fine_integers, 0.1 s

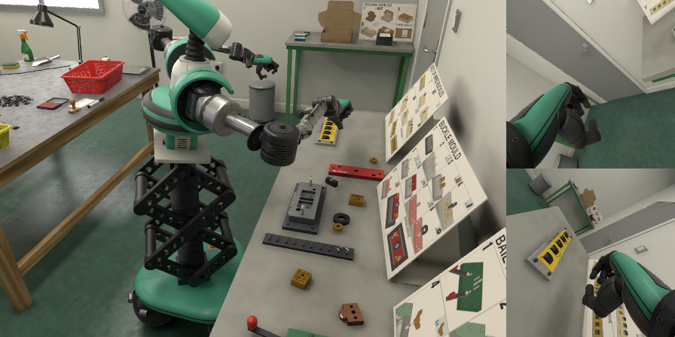R 569 -99 114, 52 11 -85, 38 86 34, 3, tips 18 34 106, 18 60 108, 6 44 74, -10 40 67, -21 39 60. L 442 468 129, 37 24 -90, -92 -4 -39, 14, tips 17 -27 106, 17 -67 108, 6 -44 74, -10 -40 66, -21 -39 60. Base. Camera -50 -1347 731, 19 84 -51, 98 -22 -1
56919,-9862,11416,6371,25354,3262,331,1758,3373,10600,1835,6022,10782,593,4386,7445,-959,4020,6655,-2142,3929,5981,44187,46822,12881,-19923,18158,-1611,1359,1706,-2665,10624,1743,-6673,10809,635,-4376,7408,-991,-4016,6604,-2113,-3879,5958,0,0,0

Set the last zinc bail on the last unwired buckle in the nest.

55937,-16406,11229,6164,24719,2554,337,1763,3343,10614,1821,5974,10759,587,4405,7477,-963,4020,6667,-2044,3908,5928,44176,46818,12849,-19926,18154,-1599,1386,1714,-2670,10624,1738,-6735,10823,635,-4386,7355,-995,-4024,6604,-2084,-3872,5960,-1,3,-1
